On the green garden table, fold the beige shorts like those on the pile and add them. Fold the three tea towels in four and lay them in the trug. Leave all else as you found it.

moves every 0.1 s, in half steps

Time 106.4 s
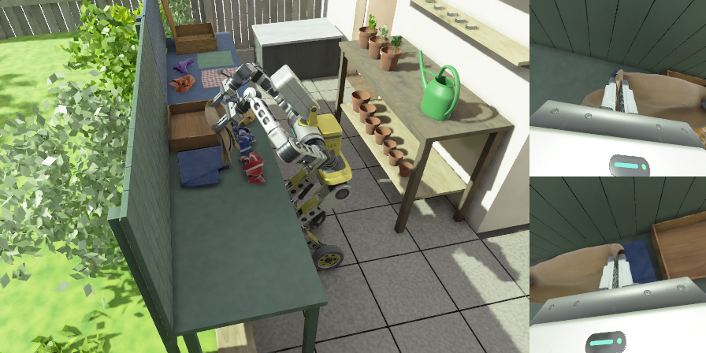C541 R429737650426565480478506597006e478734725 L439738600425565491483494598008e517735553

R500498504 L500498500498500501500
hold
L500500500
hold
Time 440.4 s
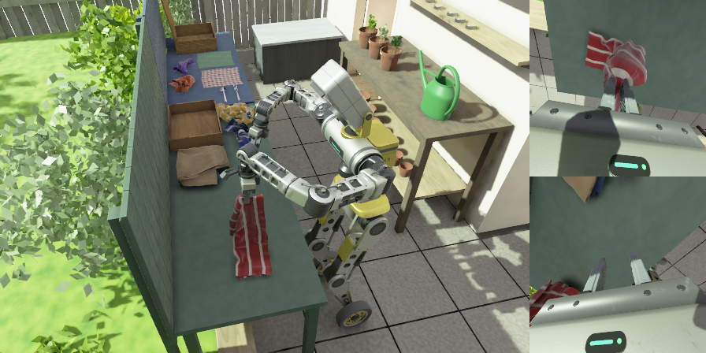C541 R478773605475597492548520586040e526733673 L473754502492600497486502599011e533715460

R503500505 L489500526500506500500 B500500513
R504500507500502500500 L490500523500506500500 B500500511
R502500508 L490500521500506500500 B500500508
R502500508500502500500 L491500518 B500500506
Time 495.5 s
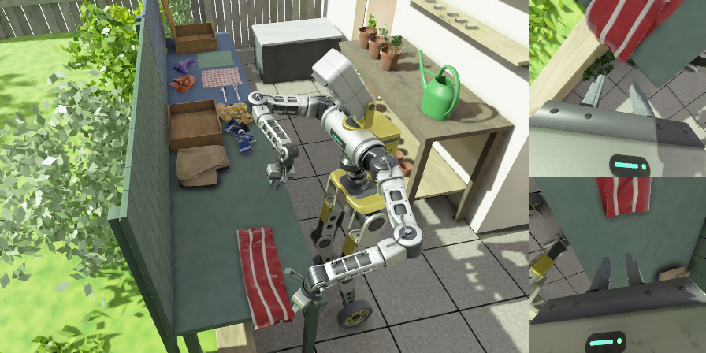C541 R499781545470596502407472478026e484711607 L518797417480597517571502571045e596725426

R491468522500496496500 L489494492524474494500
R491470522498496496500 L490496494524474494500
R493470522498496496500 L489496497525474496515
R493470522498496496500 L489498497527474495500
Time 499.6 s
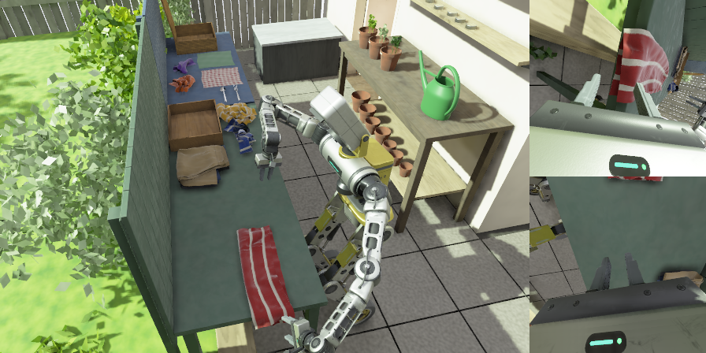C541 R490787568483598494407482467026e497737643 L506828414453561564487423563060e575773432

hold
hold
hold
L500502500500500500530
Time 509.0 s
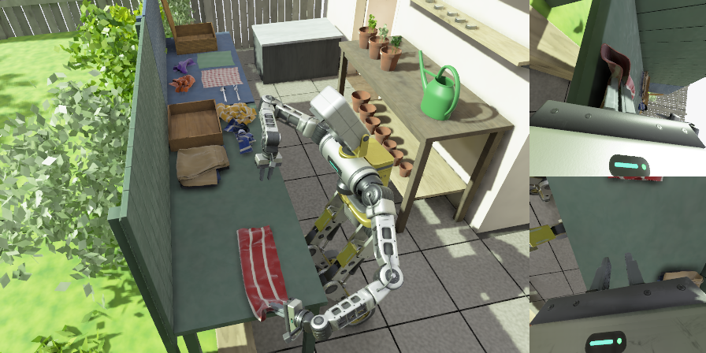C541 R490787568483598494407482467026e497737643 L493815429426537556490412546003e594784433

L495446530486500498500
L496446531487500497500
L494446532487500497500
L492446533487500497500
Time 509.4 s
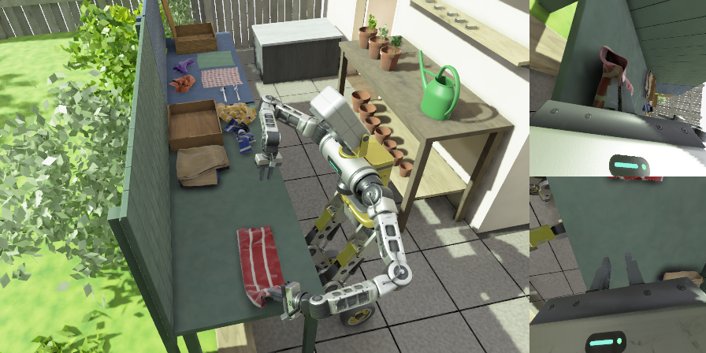C541 R490787568483598494407482467026e497737643 L491803436427544552489417554003e600776430

L492448533487500497500
L493448535488500499500e504466491
L493448535488500499500
L493448535487502497500
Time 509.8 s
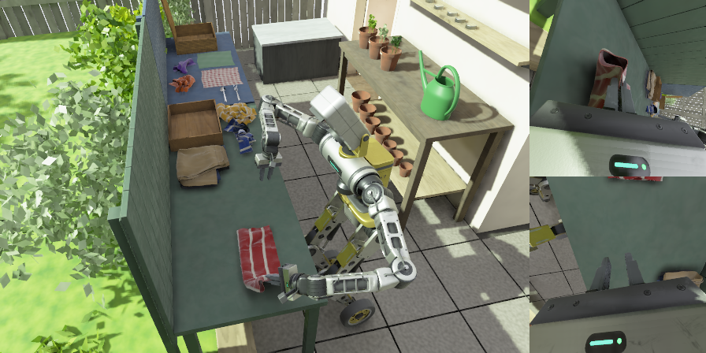C541 R490787568483598494407482467026e497737643 L490792443428550548487422562003e601770428

L491450536490502498500
L492450538495500498500
L493450539495500498500
L492448540
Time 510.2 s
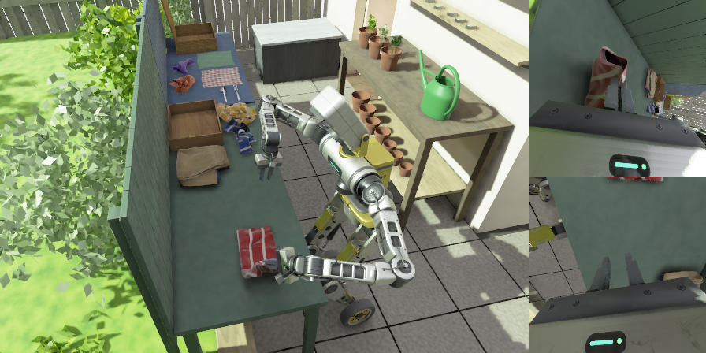C541 R490787568483598494407482467026e497737643 L488781452429553546487426566003e598767428

L492450540496500500500
L492450540496500500500
L492450540496500500500
L492452542495500498500
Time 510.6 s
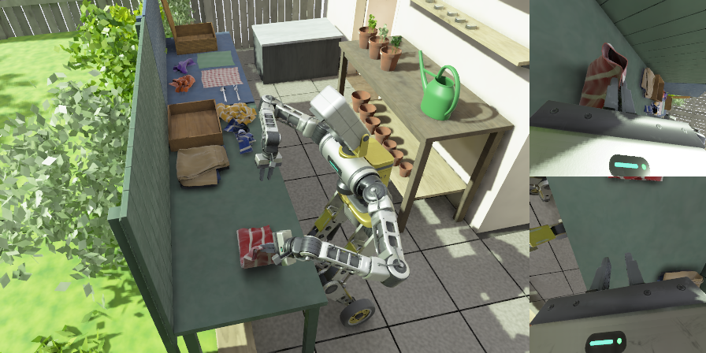C541 R490787568483598494407482467026e497737643 L486770460429555544486428568003e593765427

L492452542495500498500
L492452542496500500500
L491454543496500500500
L491454543
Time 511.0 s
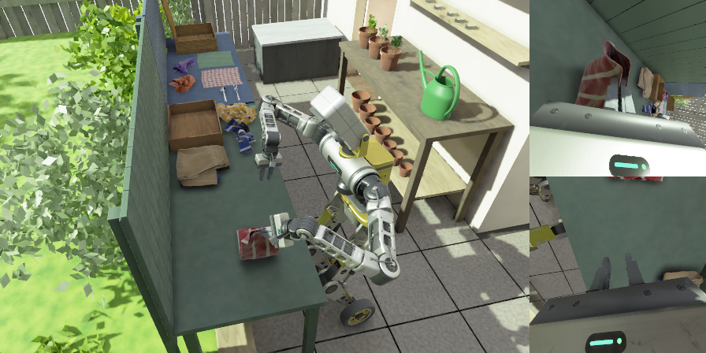C541 R490787568483598494407482467026e497737643 L484760470429557542486430570003e585763428

L491452543497500499500
L492452545
L490454546
L490454546
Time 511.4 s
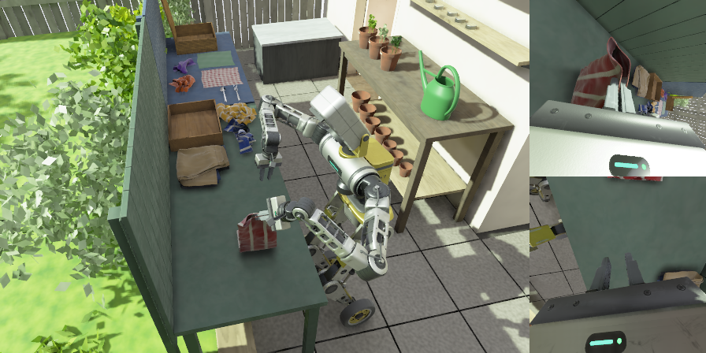C541 R490787568483598494407482467026e497737643 L482749479429557541485431571003e575760430

L492454545
L492454547e458468515
L491456548
L491456548
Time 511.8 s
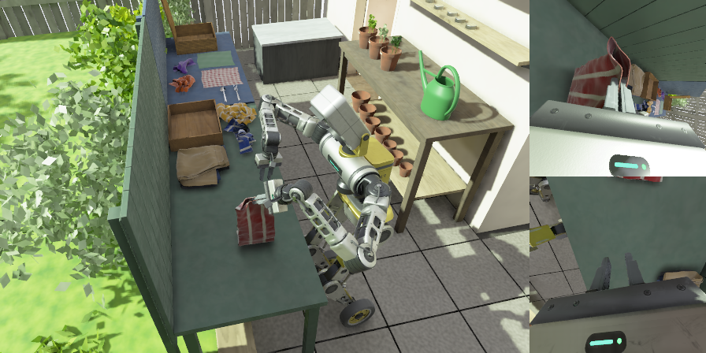C541 R491787568483598494407482467026e496736643 L480740490429558541485431571003e566754433

L491458548
L490458546
L492464538
L496476527
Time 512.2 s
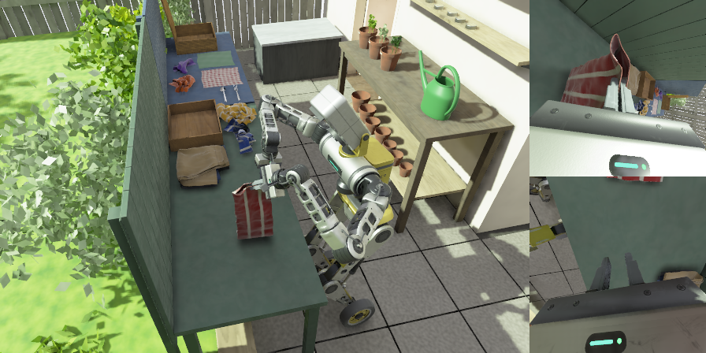C541 R490787568483598494407482467026e496736643 L479731498429558541485431571003e557748438

L498488514
hold
hold
hold
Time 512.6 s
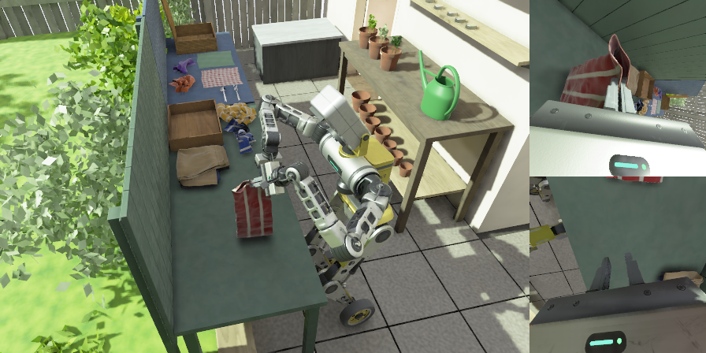C541 R490787568483598494407482467026e496736643 L478731500429557541485431571003e555747439

hold
R500498500 L500496500
R500488500e500492500 L500486500e502484499
R500474500e500476500 L500474500e502470499
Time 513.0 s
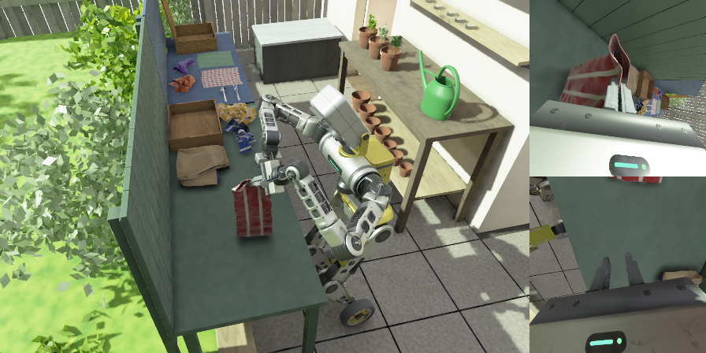C541 R490785568483598494407482467026e496735643 L478729500429557541485431571003e555745439

R500460500e500462500 L500460500e502460499
R500450500e500454500 L500450500e498454501
R500446500e500452500 L500446500e497450504
R500448500e500452500 L500448500e498452501
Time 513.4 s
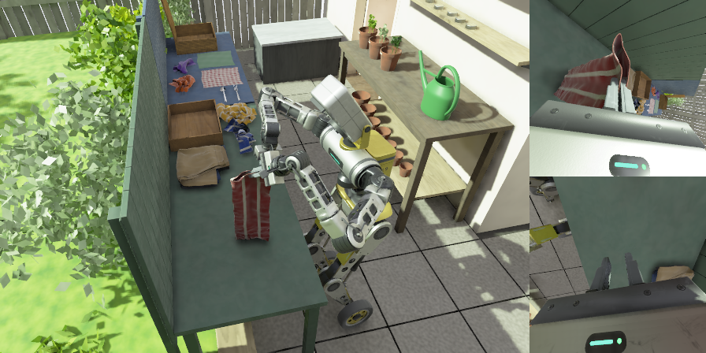C541 R490774568483598494407482467026e497726643 L478718500429557541486431571003e555736439

R500456500e500456500 L500456500e500454500
R500456500e500456500 L500456500e502456499
R500458500e500458500 L500458500e502458499
R500458500e500458500 L500458500e500458500
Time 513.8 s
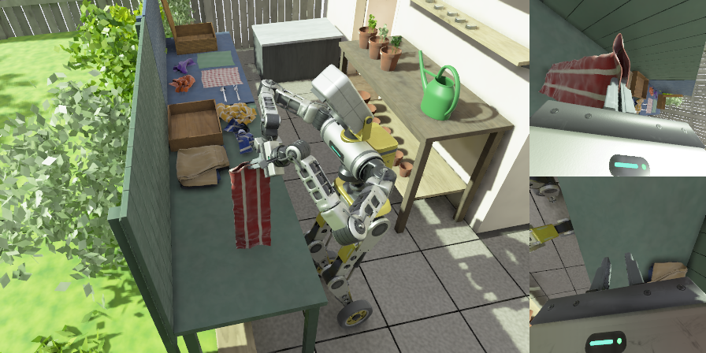C541 R490765568483598494407482467026e497716643 L478708500429557541486431571003e555726439

R500460500e500458500 L500460500e500458500
R500458500e500458500 L500458500e500458500
R500460500e500458500 L500460500e502460499
R500464500e500460500 L500464500e502462499
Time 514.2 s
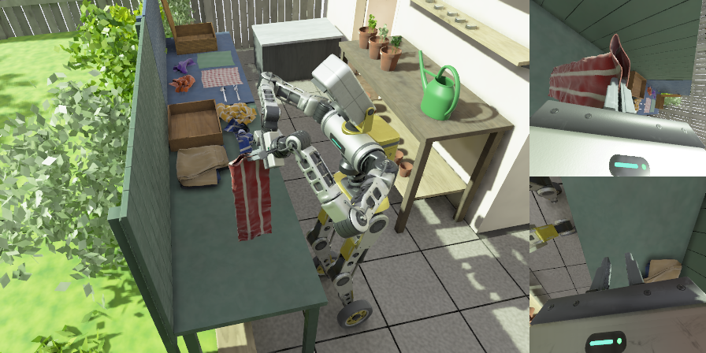C541 R490756568483598494407482467026e497707643 L478699500429557541486431571003e555717439

R500474500e498466501 L500474500e504470495
R500488500 L500488500
hold
hold
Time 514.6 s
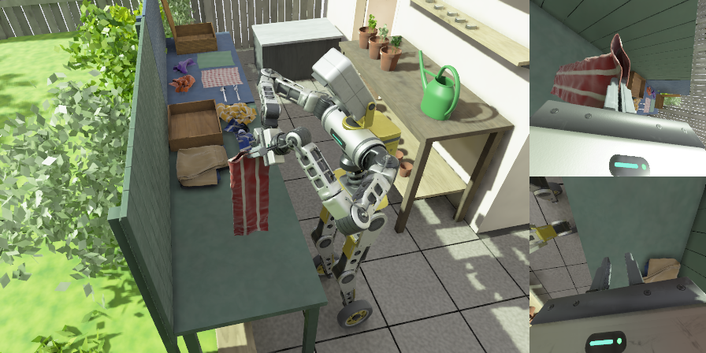C541 R490754568483598494407482467026e496703643 L478697500429557541485431571003e556713438

hold
hold
hold
hold
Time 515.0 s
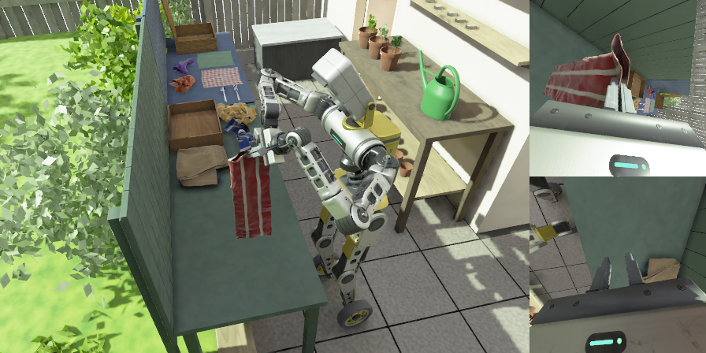C541 R490754568483598494407482467026e496703643 L478697500429557541485431571003e556713439

hold
hold
hold
hold
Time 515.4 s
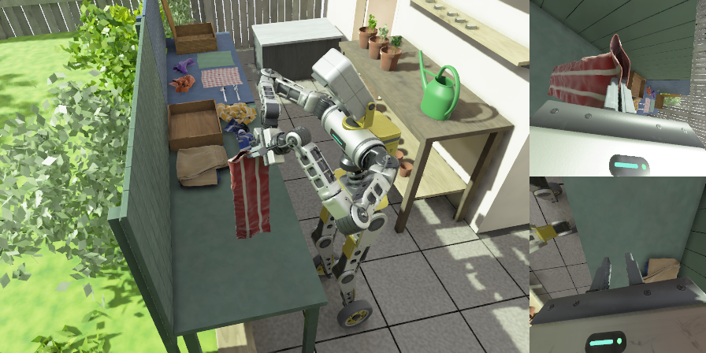C541 R490754568483598494407482467026e496703643 L478697500429557541485431571003e556713439

hold
hold
hold
hold
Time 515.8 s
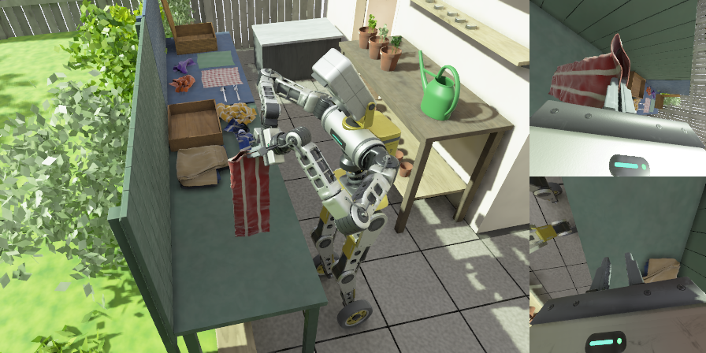C541 R490754568483598494407482467026e496703643 L478697500429557541486431571003e556713439

hold
hold
hold
hold
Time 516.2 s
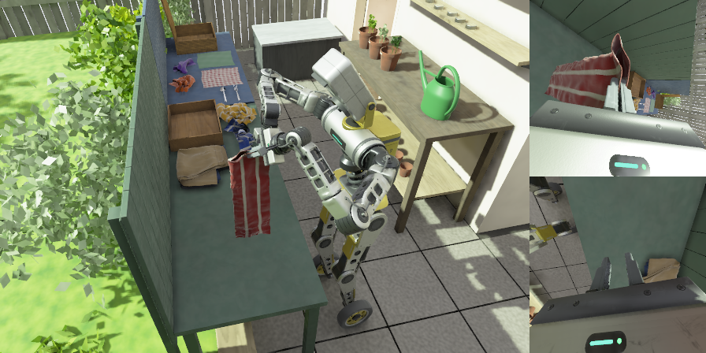C541 R490754568483598494407482467026e496703643 L478697500429557541486431571003e556713439

hold
hold
hold
hold
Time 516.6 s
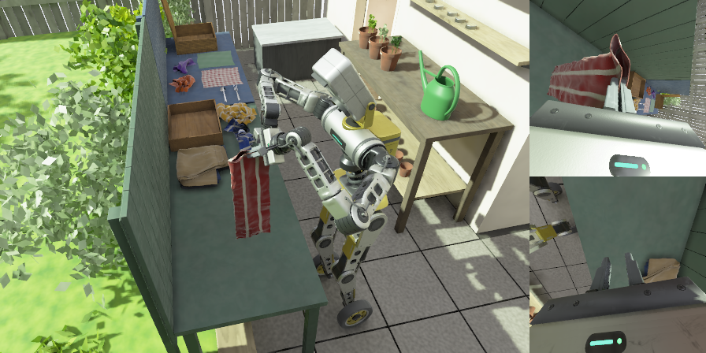C541 R490754568483598494407482467026e496703643 L478697500429557541485431571003e556713439

hold
hold
hold
hold
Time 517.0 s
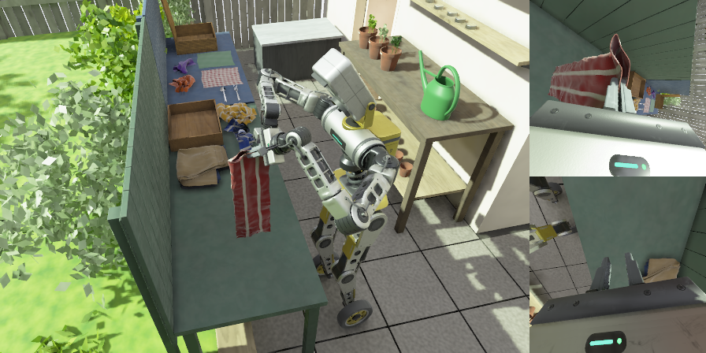C541 R490754568483598494407482467026e496703643 L478697500429557541485431571003e556713439

hold
hold
hold
hold
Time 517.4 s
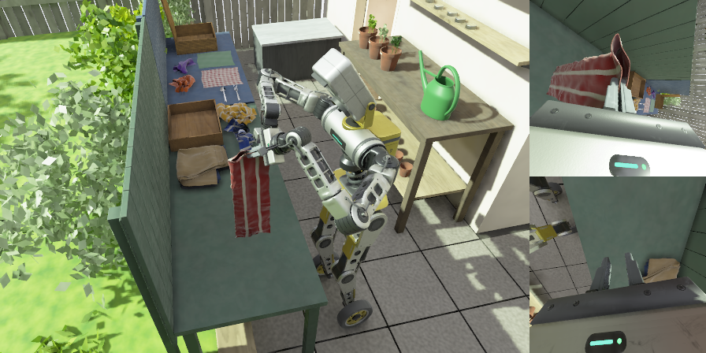C541 R490754568483598494407482467026e496703643 L478697500429557541485431571003e556713439

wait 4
B500500497
B500500491
B500500484
B500500478
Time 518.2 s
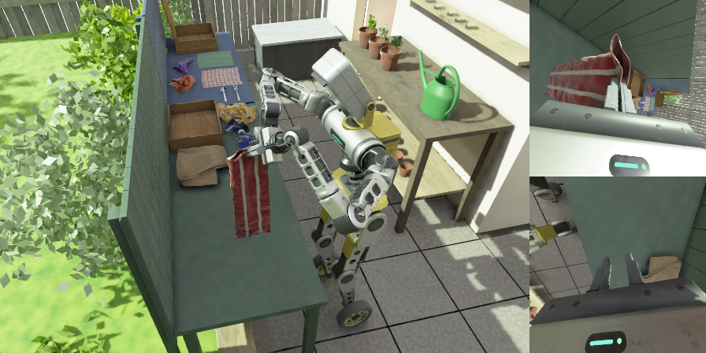C541 R491754570483598494407482469026e499703646 L477697502430557543487431571003e553713439

R501500502 B500500472
B500500466
B500500460
B500500454
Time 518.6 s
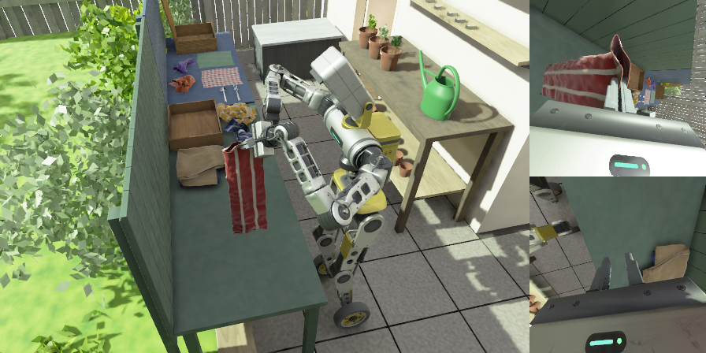C541 R493754580483598496404482479026e508703654 L472697514435557550494431572003e541713444

L499500503 B500500449
B500500444
B500500439
R501500502 B500500434
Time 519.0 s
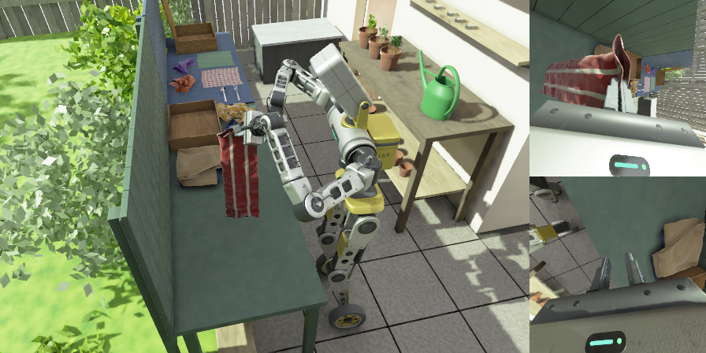C541 R498754596482598499402482495026e525703666 L466697534444557560506431572003e523713454

B500500430
L501498502500502500500 B500500427
B500500424
B500500421
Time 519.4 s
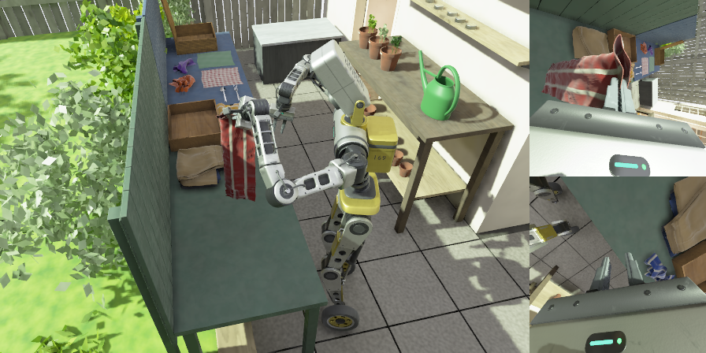C541 R509754615482598503403482517026e551703678 L464697562459558571522431569003e502713471

B500500419
B500500417
B500500416
B500500415
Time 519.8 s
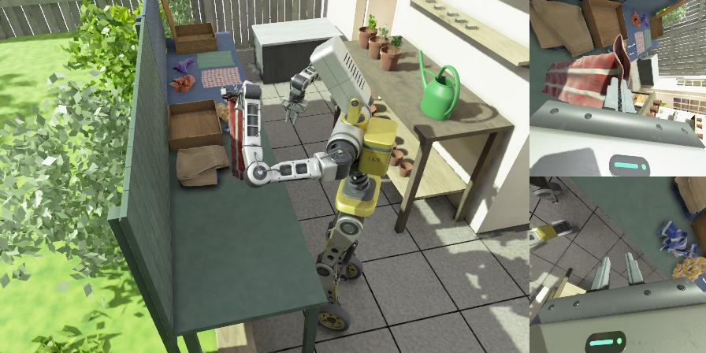C541 R525754633484598507410482540026e582703684 L469697593478558579539431561003e483713495

B500500415
B500500415
B500500416
B500500417
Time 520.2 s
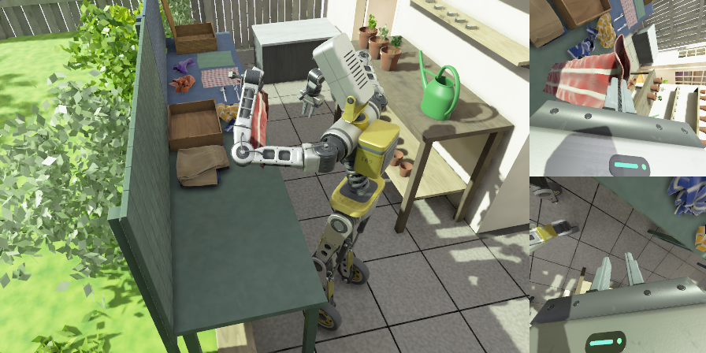C541 R547754647486598511423482562026e614703681 L482697622499558582553431549003e471713524

B500500418
B500500420
B500500423
B500500426
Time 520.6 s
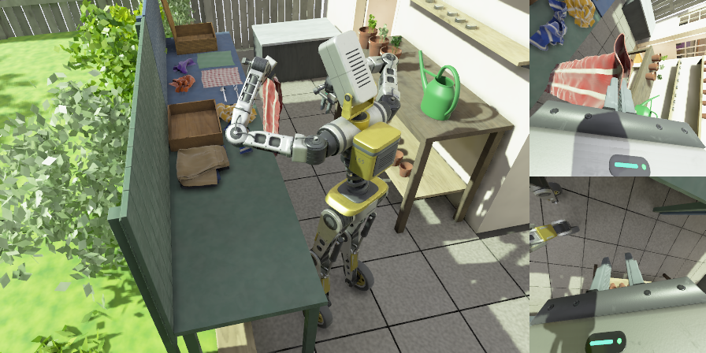C541 R570754655489598514440482578026e643703672 L501697646518558580563431535003e466713554

R500500500 B500500429
B500500433
L499500498 B500500438
B500500443
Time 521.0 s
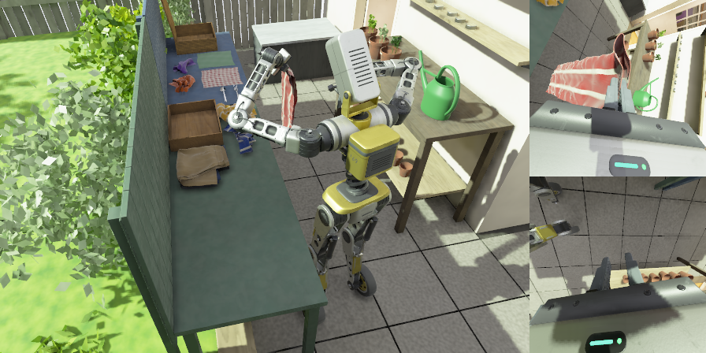C541 R590754657492598516458482589026e666703658 L521697662534558574569431522003e468713579

B500500448
B500500452
B500500458
B500500464
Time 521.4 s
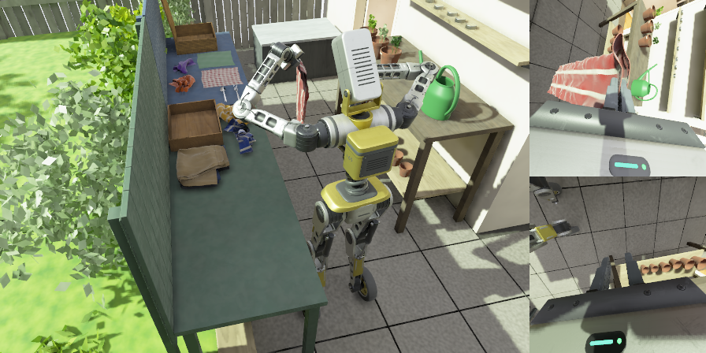C541 R605754655495598517471482594026e679703646 L537697671545558568572431511003e472713596

R498500501 B500500470
L497500499 B500500476
B500500483
R497500499 L497500499 B500500489
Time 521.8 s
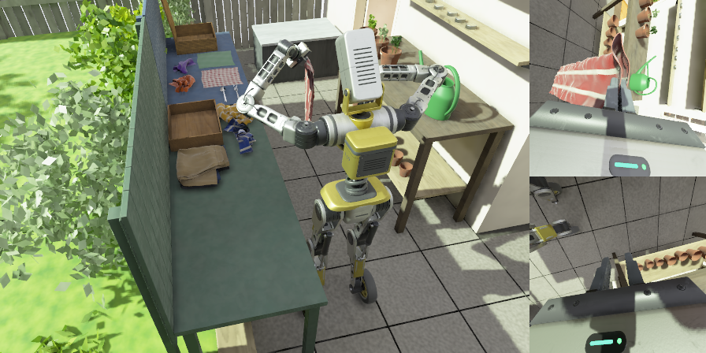C541 R612754654496598517478482596026e686703639 L545697674550558565572431506003e475713605

hold
B503500499
B510500500
B518500500
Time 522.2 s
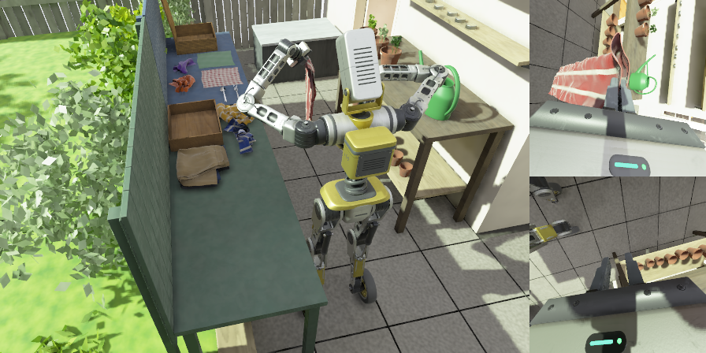C541 R612753655496598518479482596026e686703640 L546697676550557565572431505003e475713607

B525500500
B532500501
B539500501
B545500501
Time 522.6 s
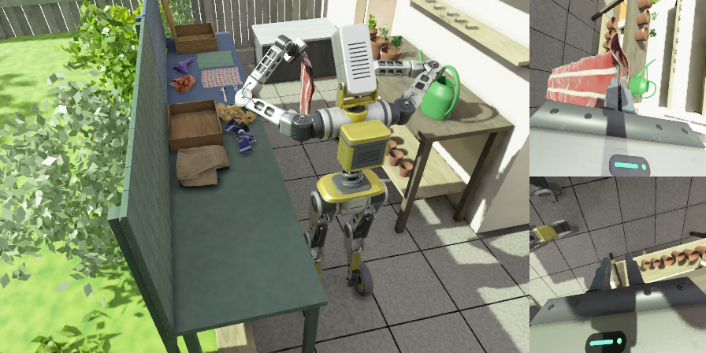C541 R609753668496598518479482596026e683703653 L542697689550557565572431505003e472713620

B551500500
B556500500
B561500501
B564500501
